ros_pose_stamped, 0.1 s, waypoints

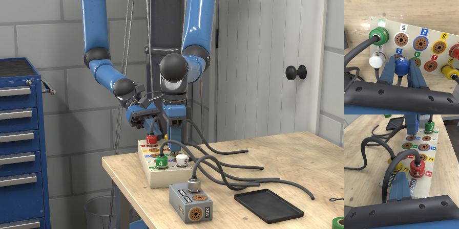R 429 174 70, 49 71 -50, 83 -56 1, 0. L 570 282 95, 0 0 -100, -86 -51 0, 30. Camera 2011 809 608, -90 -33 -27, -35 94 0
right_pose: {position: {x: 0.4293, y: 0.1745, z: 0.0700}, orientation: {x: -0.764, y: -0.408, z: -0.442, w: 0.231}}
right_gripper: {position: 0.0000}
left_pose: {position: {x: 0.5704, y: 0.2816, z: 0.0948}, orientation: {x: -0.870, y: 0.493, z: -0.001, w: 0.001}}
left_gripper: {position: 0.0304}

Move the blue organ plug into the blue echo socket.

right_pose: {position: {x: 0.4258, y: 0.1717, z: 0.0444}, orientation: {x: -0.780, y: -0.413, z: -0.416, w: 0.220}}
right_gripper: {position: 0.0012}
left_pose: {position: {x: 0.5633, y: 0.2327, z: 0.0927}, orientation: {x: -0.940, y: 0.342, z: 0.000, w: 0.001}}
left_gripper: {position: 0.0154}
